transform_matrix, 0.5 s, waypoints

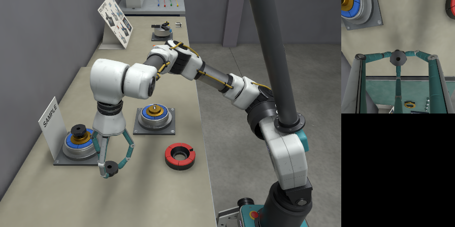R 671 132 114, 13 8 -99, -81 59 -6, 44, tips 0 -28 198, 25 15 199, -23 15 199. Base. Camera 484 613 693, 2 -79 -62, -100 -2 0
matrix: -0.577 -0.806 0.131 0.671 -0.804 0.589 0.084 0.132 -0.145 -0.057 -0.988 0.114; gripper: 0.044; thumb: 0.000 -0.028 0.198; index: 0.025 0.015 0.199; middle: -0.023 0.015 0.199
base: 0.000 0.000 0.000

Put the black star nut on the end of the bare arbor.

matrix: -0.516 -0.832 0.206 0.663 -0.831 0.544 0.113 0.106 -0.206 -0.113 -0.972 0.128; gripper: 0.029; thumb: 0.000 0.000 0.190; index: -0.009 -0.009 0.183; middle: 0.009 -0.009 0.184
